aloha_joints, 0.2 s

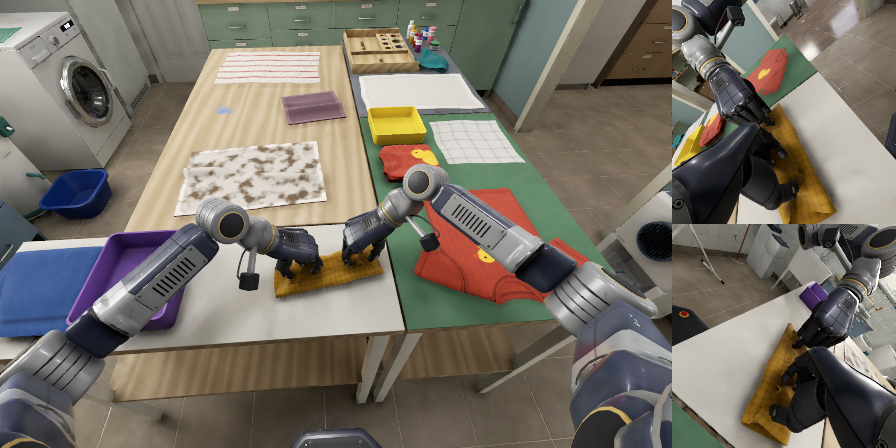R joints 36 59 -78 74 90 -75 -72, 494 -80 39, 7 1 -100, -19 98 0, 21, tips 15 22 125, 15 72 125, 6 44 75, -10 40 66, -21 39 60. L joints 41 49 -78 91 68 -68 -41, 467 52 39, 7 1 -100, -19 98 0, 22, tips 14 -21 124, 15 -72 125, 6 -44 74, -10 -40 66, -21 -39 59. Torso joints 624. Base. Camera 111 -4 621, 65 -3 -76, -5 -100 0
[0.720, 0.847, -1.360, 1.594, 1.194, -1.190, -0.719, 0.23, 0.014, -0.021, 0.124, 0.015, -0.072, 0.125, 0.006, -0.044, 0.074, -0.010, -0.040, 0.066, -0.021, -0.039, 0.059, 0.621, 1.035, -1.361, 1.293, 1.576, -1.301, -1.250, 0.22, 0.015, 0.022, 0.125, 0.015, 0.072, 0.125, 0.006, 0.044, 0.075, -0.010, 0.040, 0.066, -0.021, 0.039, 0.060, 0.624, 0.000, 0.000, 0.000]

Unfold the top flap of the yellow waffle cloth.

[0.709, 0.850, -1.361, 1.587, 1.187, -1.190, -0.713, 0.16, 0.015, -0.026, 0.124, 0.015, -0.068, 0.125, 0.006, -0.044, 0.075, -0.010, -0.040, 0.065, -0.021, -0.039, 0.059, 0.618, 1.034, -1.361, 1.292, 1.574, -1.299, -1.249, 0.14, 0.015, 0.028, 0.125, 0.015, 0.068, 0.125, 0.006, 0.044, 0.075, -0.010, 0.040, 0.066, -0.021, 0.039, 0.060, 0.624, 0.000, 0.000, 0.000]
